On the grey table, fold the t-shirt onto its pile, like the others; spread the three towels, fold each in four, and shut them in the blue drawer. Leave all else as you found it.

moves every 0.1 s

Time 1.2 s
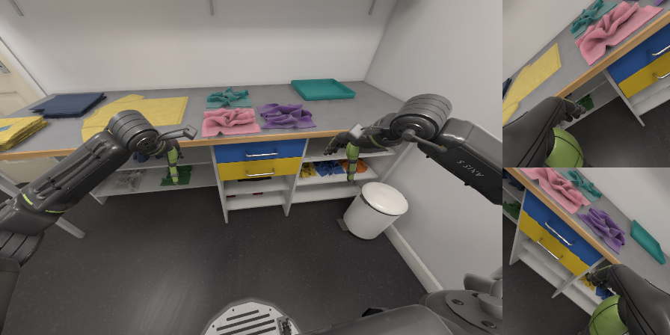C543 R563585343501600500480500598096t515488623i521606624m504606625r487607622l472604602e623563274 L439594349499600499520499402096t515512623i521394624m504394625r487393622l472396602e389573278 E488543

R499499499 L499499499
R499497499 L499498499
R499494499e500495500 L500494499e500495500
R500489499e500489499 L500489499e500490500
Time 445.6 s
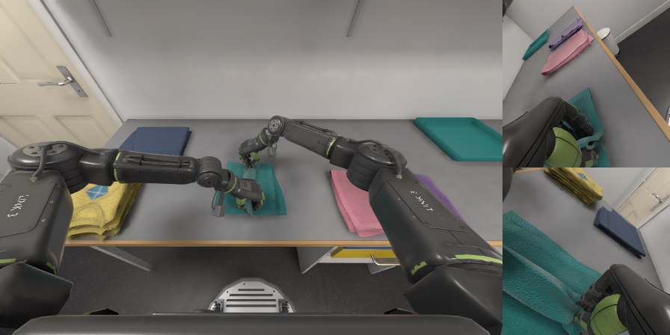C549 R496633368500600500401500514001t516532624i521549625m503549626r487547621l472549609e566570311 L497634319500600500401500486020t515473624i521438625m504438625r487443622l472441609e403562303 E500549

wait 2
Li500501500r500501500
L500500500
L499501500m500501500
L499502500
L499503501l500501500
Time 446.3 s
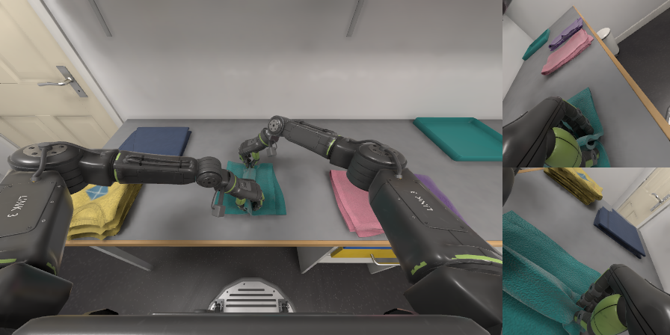C549 R496633368500600500401500514001t516533624i521549625m503549626r487547621l472549609e566570311 L497634319500600500401500486020t515473624i521439625m504438625r487443622l472441609e403562303 E500549

L500503500
L500502500r500501500
Lt499499500
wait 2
Lt499503501i500496501m500496501r500496501l499496501
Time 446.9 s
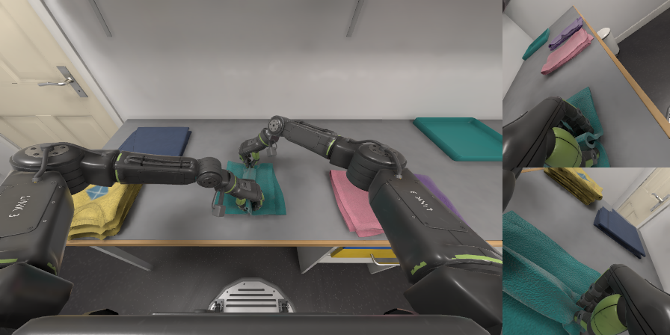C548 R496633369500600500401500514001t516533624i521549625m503549626r487547621l472549609e566570311 L497635319500600500401500486019t516473624i521439625m504439625r487444622l472442609e403562303 E500549

Lt499518502i501479503m500480503r500483504l496479502
Lt500532501i500465502m500463502r500461502l499466498
Lt500534499i500462499m500460500r500455498l501463493
Lt500532494i500467494m500467496r501462494l502478494
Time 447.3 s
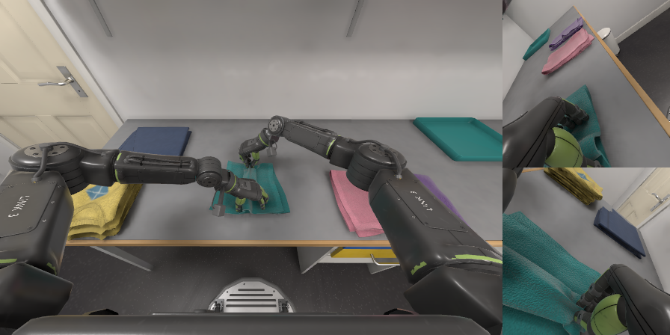C548 R496633369500600500401500514001t516533624i521549625m503549626r487547621l472549609e566570311 L497635320501600500401501486082t515500626i521404627m504403627r487402624l471405607e403562303 E500549

Lt500525493i500476492m500477495r501479495l502488495
Lt500519493i500484493m500484495r500495499l501493497
Lt500511495r500502501
Lt500504498m500496499r500504501
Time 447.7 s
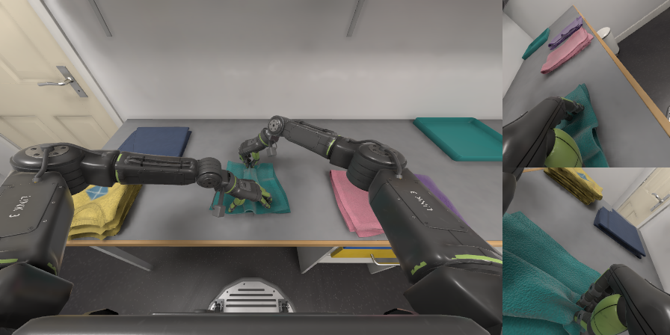C549 R496633368500600500401500514001t516533624i521549625m503549626r487547621l472549609e566570311 L497635319500600500401500486096t515523618i521388621m504384622r488391621l472396602e403562303 E500549

Lt500494503i500503502m500500501
Lt501491505i500506503m500503502l500500501
Lt500491504m500505502
Lt500494502i500504502m500507502
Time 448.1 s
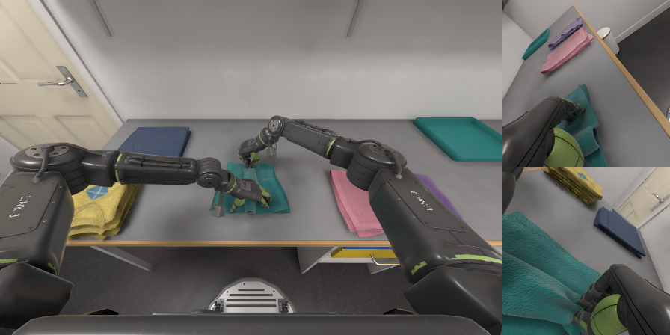C549 R496633368500600500401500514001t516533624i521549625m503549626r487547621l472549609e566570311 L497635319500600500401500486096t515515622i521393624m504387624r488393621l472397603e403562303 E500549

Lt499495502i501502501m500507502
Lm500506502l500498499
Lt500497501m500506501
Lt500497501i500501500
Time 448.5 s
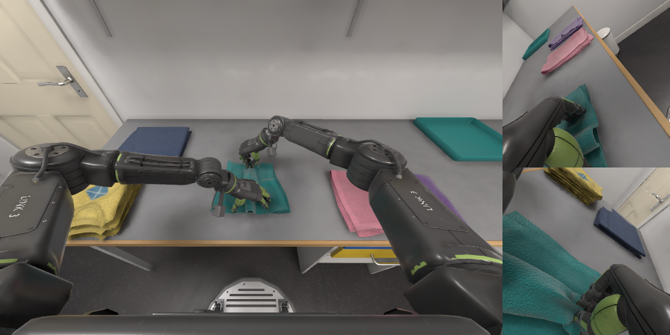C549 R496633369500600500401500514001t516533624i521549625m503549626r487547621l472549609e566570311 L497635319501600500401500486096t515512623i521394624m504392625r488393621l472396602e403562303 E500549

Lm500505501
Lm500504501
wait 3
Li500499500
hold
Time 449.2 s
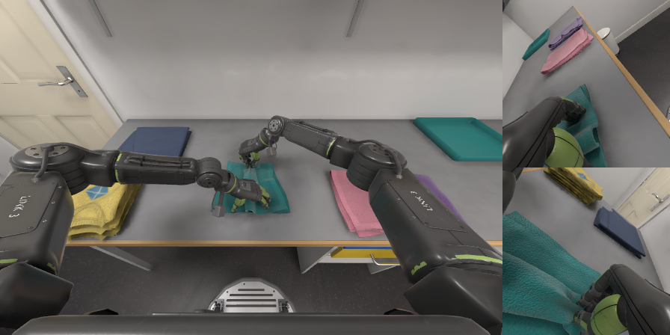C549 R496633369500600500401500514001t516533624i521549625m503549626r487547621l472549609e566570311 L497635319501600500401501486096t515512623i521394624m504394625r488393621l472396602e403562303 E500549

Lt500499500
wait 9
Lt500498500
hold
hold
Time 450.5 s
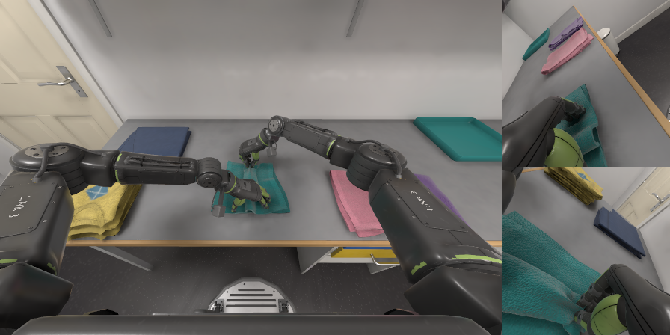C549 R496633369500600500401500514001t516533624i521549625m503549626r487547621l472549609e566570311 L497635319501600500401501486096t515511623i521394624m504394625r488393621l472396602e403562303 E500549

L500500499t501498501
Lt501497501
hold
hold
Lt500498500i499500500
hold
hold
hold
hold
Li501500500
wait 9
Li500499499
hold
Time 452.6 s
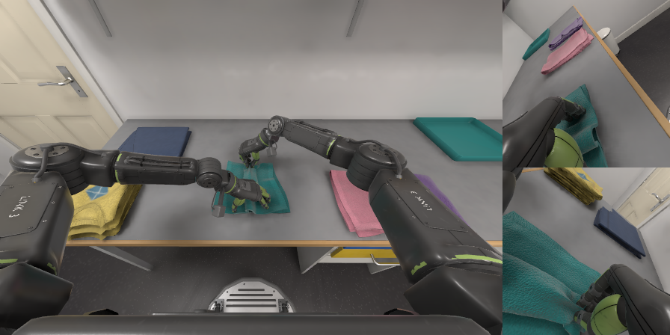C549 R496633369500600500401500514001t516533624i521549625m503549626r487547621l472549609e566570311 L497635319501600500401501486096t515509623i521395624m504394625r488393621l472396602e403562303 E500549

Li500498499
hold
Lt501499500i500496498
Li500495498
hold
Li501495498
Li501495498
hold
Li500495498m500502500
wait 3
Lt500499501
hold
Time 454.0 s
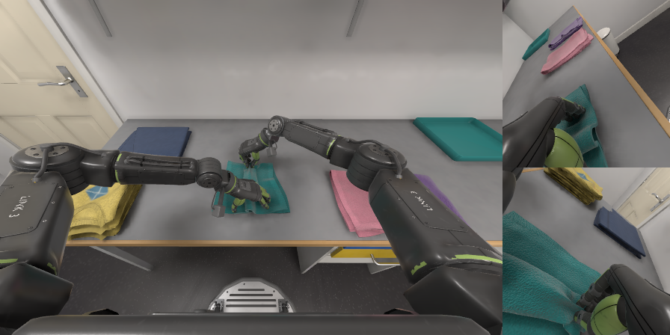C549 R496633369500600500401500514001t516533624i521549625m503549626r487547621l472549609e566570311 L497635319501600500401500486096t516509623i521394624m504394625r488393621l472396602e403562303 E500549

hold
Lt500499500
hold
hold
Li500498499
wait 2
Lm500501501
Lt500496502i500501500m500504501r500503500l500502501
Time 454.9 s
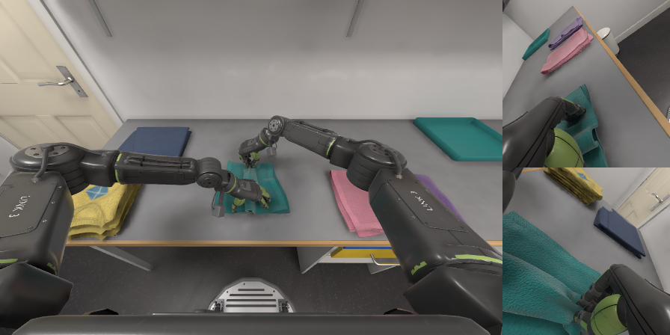C549 R496633369500600500401500514001t516533624i521549625m503549626r487547621l472549609e566570311 L497635319500600500401500486096t516509623i521394624m504394625r488393621l472396602e403562303 E500549

L500498500t499482502i500512501m500513500r500513500l500509505
L499496500t499484501i500512501m500512500
L499495500t500488500i500511500m500511500r500512500l500507503
L499494500501500499500t500492499i500510499m500512500r500512500l500510503
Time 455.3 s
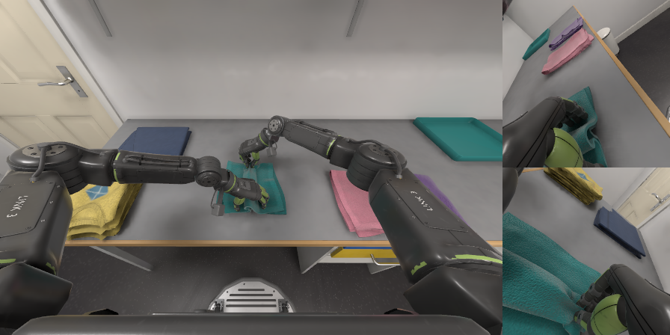C549 R496633369500600500401500514001t516533624i521549625m503549626r487547621l472549609e566570311 L497634320500600500401500486072t515494625i521407626m504406625r488406621l472405607e402562302 E500549

L499495500t500490500i500511500m500512500r500512500l500512502
L499496500500500499500t500494500i500512500m500512500r500512500l500511501
Lt500496500i500505500m500505500r500505500l500507499
L499498501t500498500i500505500m500505500r500504500l500502499
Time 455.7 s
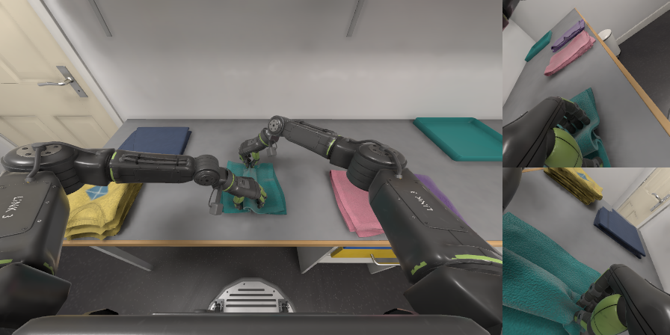C549 R496633368500600500401500514001t516533624i521549625m503549626r487547621l472549609e566570311 L496633320502600500401502486052t515486625i521420625m504419626r488420622l473420609e401561302 E500549

Lt500490498i500505499m500503499r500504500l500503500
L499499501t500501500i500501500m500502500r500501500l499500500
Lt501491499i500506500m500504500r500506500l500505500
L499499500t500503501i500499501m500501501r500499500l500499500
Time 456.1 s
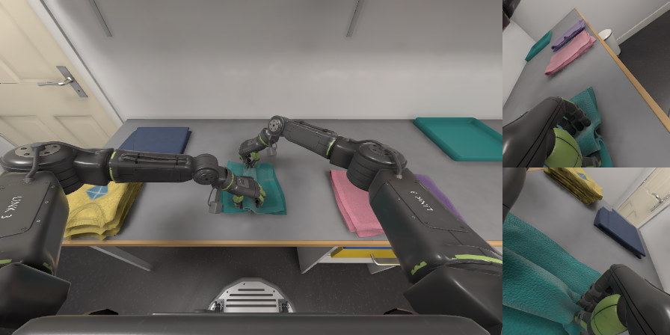C549 R496633368500600500401500514001t516533624i521549625m503549626r487547621l472549609e566570311 L496632321502600500401502486044t515481624i521423625m504422625r488423622l472422609e401561302 E500549

L499499500r500499500
Lm500499500
L500499500
Lt500501500
hold
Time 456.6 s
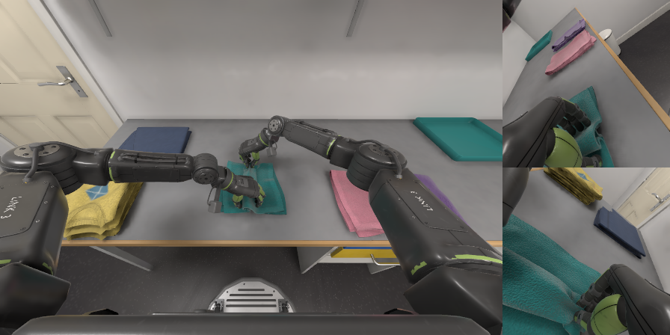C549 R496633368500600500401500514001t516533624i521549625m503549626r487547621l472549609e566570311 L495632321502600500401502486046t515483625i521423626m504423625r488422622l472420609e401561302 E500549

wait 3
L500500499
hold
hold
L500500499
hold
hold
L501501500
L501503500
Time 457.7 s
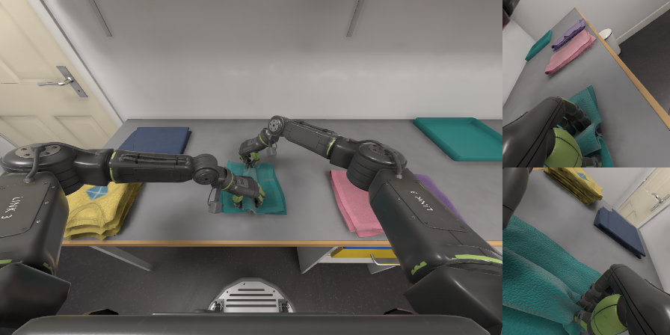C549 R496633368500600500401500514001t516533624i521549625m503549626r487547621l472549609e566570311 L496633321502600500401502486046t515483625i521423626m504423625r488422622l472420609e401561302 E500549

L500504499
L500504499
L500504499
L500504499
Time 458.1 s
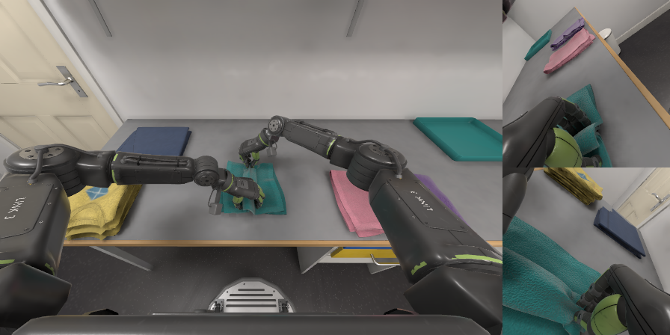C549 R496633369500600500401500514001t516533624i521549625m503549626r487547621l472549609e566570311 L495635321502600500401502486046t515483624i521423626m504423625r488422622l472420609e401563302 E500549

L500503499t500501500
L500503499i500500499
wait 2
L498503499t500507500i501494500m500493500r500494500l500494500
L497503499t501521500i501479500m500478500r500482500l500487499
L496503499t501530498i501475499m500471498r500481500l500484497
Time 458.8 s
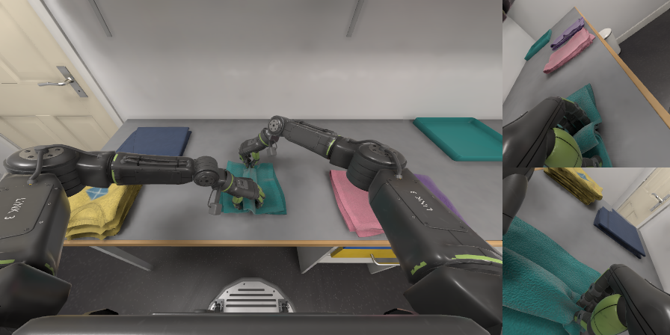C548 R496633369500600500401500514001t516533624i521549625m503549626r487547621l472549609e566570311 L495635321502600500401502486055t515486625i521416625m504416625r488415622l472414609e401563302 E500549

L496503499t501531496i500475497m500473497r500485500
L495503499t501525495i500484497m500483497l500493497
L495502500m500493499
L496501499500500499500i500505501m500504501
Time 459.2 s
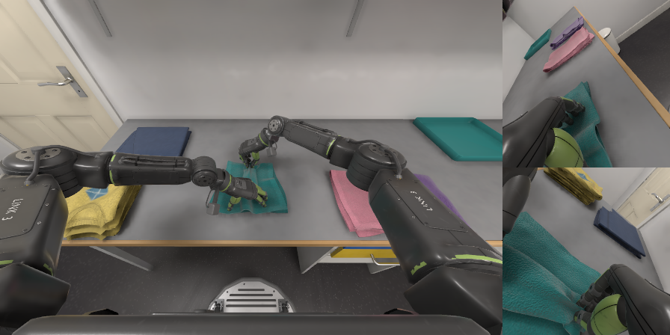C549 R496633369499600500401499514001t516533624i521549625m503549626r487547621l472549609e566570311 L494635321501600500401501486096t516516622i522389622m504389623r488401622l472401605e400563301 E500549

L496501499t500487504i499512504m500507503r500502500l500501500
L496500499t500467506i499519505m500512503
L496500500t501449503i499525504m500514502
L497501500t502444497i499527502m500515501
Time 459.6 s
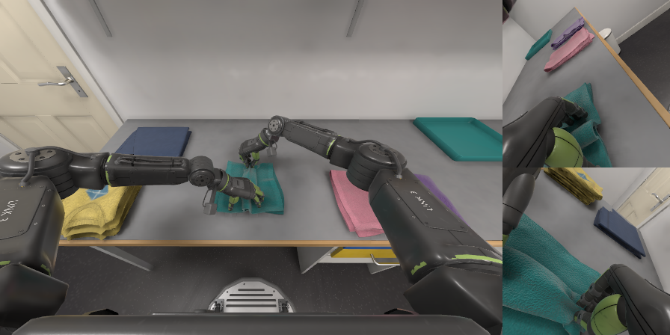C548 R496633369500600500401500514001t516533624i521549625m503549626r487547621l472549609e566570311 L492635321502600500401502486079t515498626i521407627m504401626r488402622l472403606e398562300 E500549

L498503499t502460495i500517500m500509500r500501500l500501501
L498504499t502476492i500518496m500517498r500507500l500505503
L497503499t501492495i500517495m500517498r500519500l500517504
L495502499t499499499i500517496m500519499r500526500l500525503
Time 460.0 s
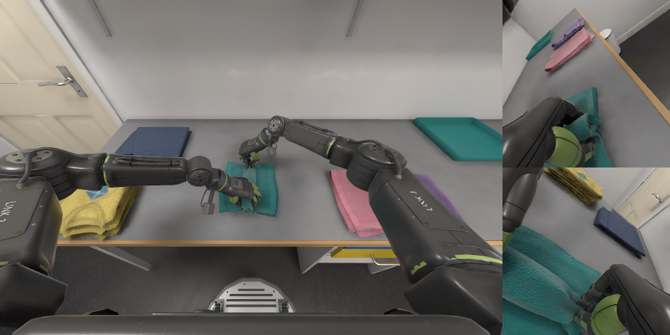C549 R496633369500600500401499514001t516533624i521549625m503549626r487547621l472549609e566570311 L491635322503600500401503486019t517458620i520427625m504420624r488410622l472409608e397563299 E500549

L495502499t499505502i500509499m500510500r500523500l500522501
Lt499508503i500504500m500504501
Lt499507502r500507499l501506500
Lt499506502m500501500r500505499
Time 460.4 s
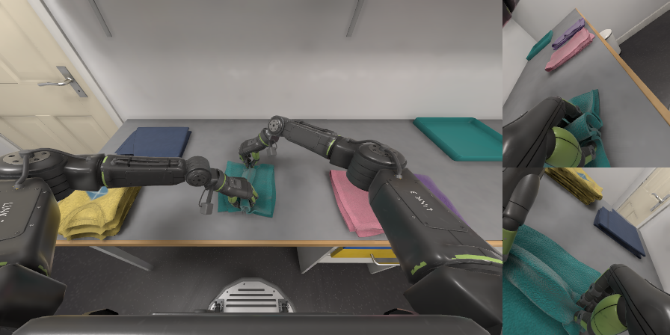C549 R496633369500600500401500514001t516533624i521549625m503549626r487547621l472549609e566570311 L490635322503600500401503487020t516465622i520432625m504429625r488432622l472432610e397563299 E500549

Lt499505502l500503500
Lt500505501i500502500
hold
Lr500502500
Lt500504501i500501500
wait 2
Lt500504501
hold
R500501498 L498501499
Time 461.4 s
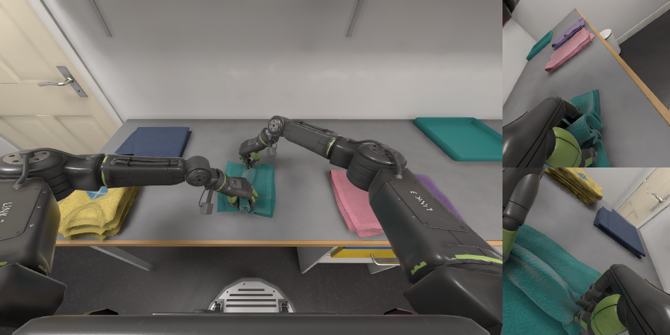C549 R496633369500600500401500514001t516533624i521549625m503549626r487547621l472549609e566570311 L490635322503600500401503487023t515468623i520432625m504429625r488434622l472434610e397563299 E500549

R500500498 L499499499
R500498498 L500498499
R500497499 L500497499500500501500
R500497499 L500496499
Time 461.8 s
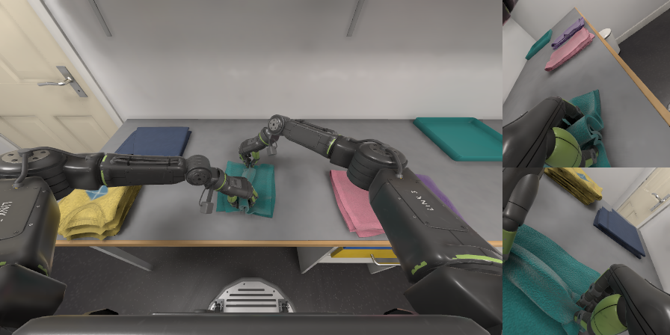C549 R496632368500600500401500514001t516533624i521549625m503549626r487547621l472549609e566570311 L490634321502600500401502487025t515471624i520433625m504430625r488435622l472434610e397562299 E500549

hold
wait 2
Rt504541478i497478488m502489493r500503501l499503501 Lt500502500i501499500m500499500r500499500l500499500
Rt501521492i500499499m501504498r499513502l498511502 Lt500507501i501494501m500496501r500494500l500493500
Rt499496499i500518500m500523501r499522501l499522501 Lt500512500i500490500m500492500r500489500l500487500
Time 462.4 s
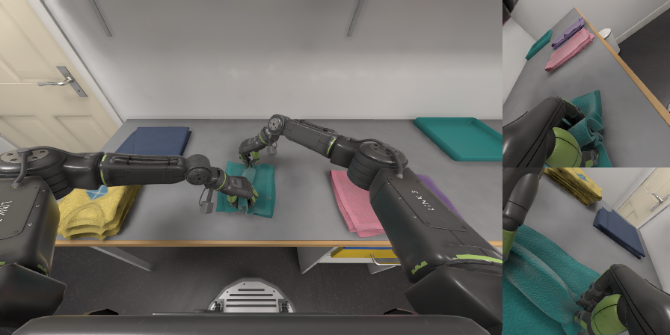C549 R496632368500600500401500514002t517533624i522551626m504551626r487551622l471552610e566570311 L490634321502600500401502487029t515474624i521432626m504429625r488433622l472432610e397562299 E500549

Rt498485500i499524500m500524499r500523500l500523500 Lt500512500i500489500m500492500r500488500l500487500
Rt498480501i499522499m501520499r501514499l501515499 Lr500491500l500491499
Rt498482501m501509499r501509499l502508499
Rt499488500i500504500m500502500l501505499
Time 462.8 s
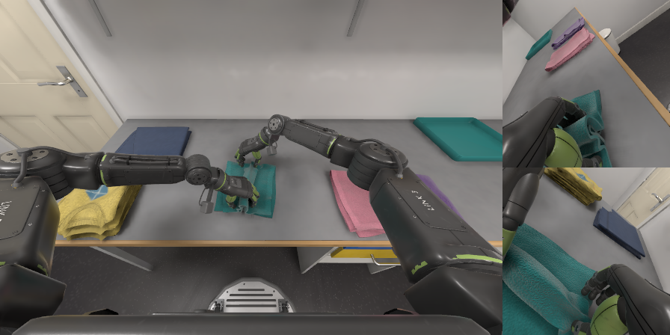C549 R496632368500600500401500514043t515518624i521576625m504576625r487573622l472574610e567570311 L490634321502600500401502486049t515485624i521421626m504421625r488421622l472419609e397562299 E500549

Rl501503499
Ri500499500
Rt500499500i500499500
Rt500501500
Rt500502500 L501498498
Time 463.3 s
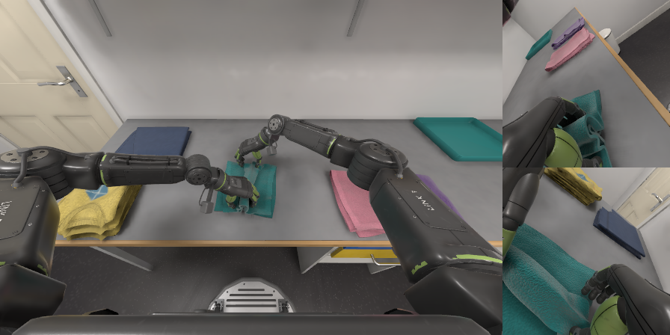C549 R496632368500600500401500514048t515513624i521575626m504575625r487576622l473577609e567570311 L490634321502600500401502486050t515485624i521421625m504421625r488421622l472418609e397562299 E500549

R501498499t500503500
Rt500504500 L501498499
Rt500504501
Rt500503501 L500498499
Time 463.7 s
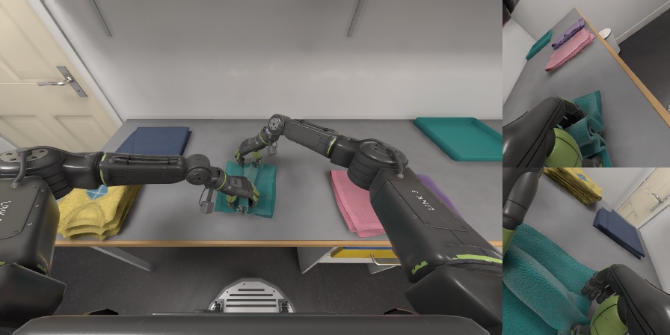C549 R496631368500600500401500514043t515517624i521575626m504575625r487576622l473577609e567570311 L491633321502600500401502486050t515485624i521421625m504421625r488421622l472418609e397562299 E500549

R501498499t500502500 L500498499
R501497499
R500496499 L501497499
R501496498 L501495499
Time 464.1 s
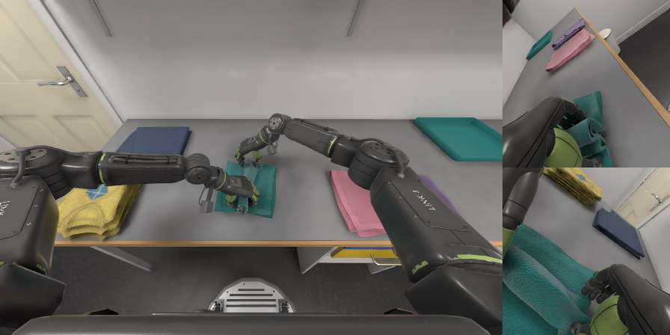C549 R496631368500600500401500514042t515518624i521575626m504575625r487576622l473577609e567569311 L491633321502600500401502486050t515485624i521421625m504421625r488421622l472418609e397561298 E500549

R502493497500500501500e504495500 L500491499500500499500
R503487497501500502500e508492500 L498486499
R503482496501500502500 L498481499501500499500
R505480495500500502500 L498477499501500498500e493488496
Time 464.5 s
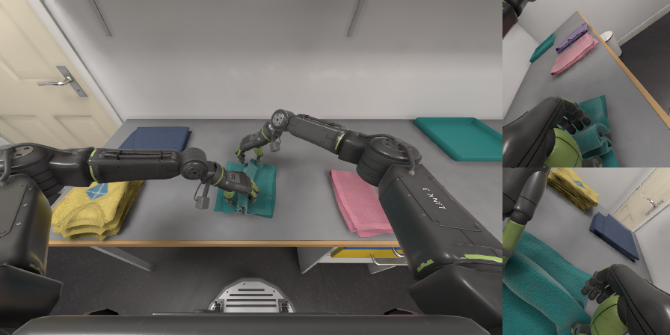C549 R497625367497600501401497514042t515518624i521575626m504575625r487576622l473577609e570566310 L490626321504600501401504486050t515485624i521421625m504421625r488421622l472418609e395559297 E500549

R505480495500499502500 L497477499
R505481496500500502500 L497478500500500499500
R503485496 L498483500
hold
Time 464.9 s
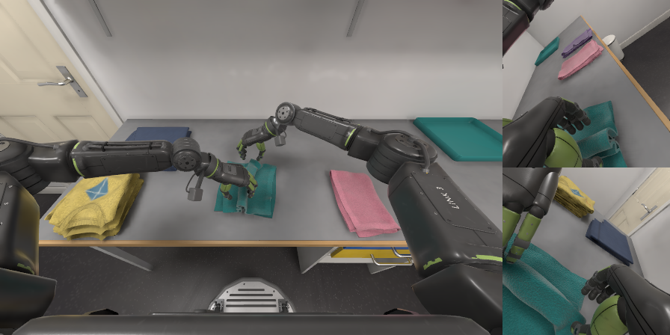C549 R498618366495600501401495514042t515518624i521575626m504575625r487576622l473577609e575563310 L488618322505600501401505486050t515485624i521421625m504421625r488421622l472418609e392555296 E500549

hold
hold
L500499499
R501499497t500504500i500495500m500495500r500495500l500495500 Lt500494500i500505500m500505500r500505500l501507500
R506499490500499501500 L498500499
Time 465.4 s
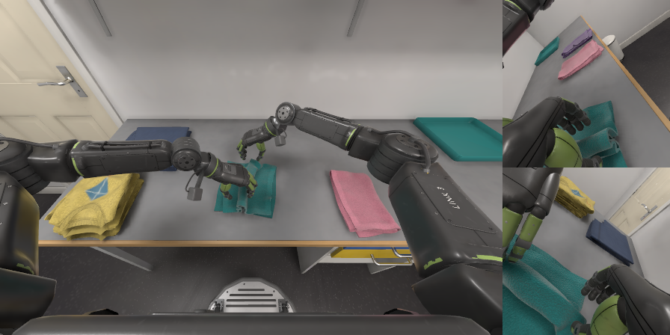C549 R499618365495600500401495514038t515520624i521573626m504573625r487573622l473575609e575563310 L488618322505600501401505486045t515483624i521423626m504423625r488423622l472422609e392554296 E500549

R510499482t500504500i500494500m500495500r500495500l500495500 L495501499500500499500i500505500r500506500l500507500
R513500478501500501500t500504500i500494500m500495500r500495500l500495500 L493501499t500496500i500505500m500504500r500506500l500506500
R514501475500500502500i500494500m500495500r500495500l500495500 L492501499501501499500i500506500m500504500r500506500l500505500
R514501474500499502500t500504500i500494500m500495500r500495500l500495500e526498488 L492502499501501498500t500497500i500506500m500504500r500506500l500506500
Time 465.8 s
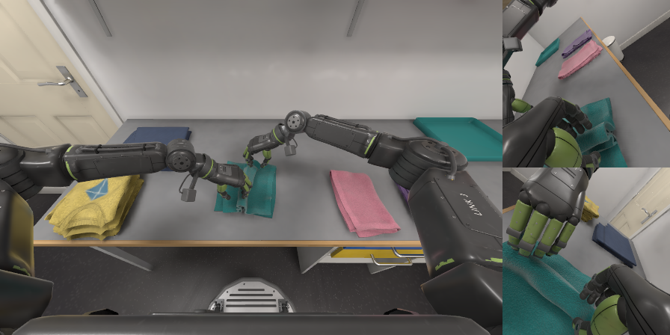C549 R504619355492600501401492513027t515524624i521565626m504566625r487567622l472569609e586564306 L485619322507600501401507487034t515478624i521430626m504428625r488430622l473429609e390556293 E500549

R514502474t500504500i500494500m500495500r500495500l500495500 L492503500t500497500i500506500m500504500r500506500l500505500
R513502474500499502500t500504500i500494500m500495500r500495500l500495500 L491504500500501498500t500497500i500506500m500504500r500506500l500505500
R513503473t500504500i500494500m500495500r500495500l500495500 L491504500t500497500i500506500m500504500r500506500l500505500
R512503473500499502500t500504500i500494500m500495500r500495500l500495500 L492504500501501498500t500496500i500506500m500504500r500506500l500505500
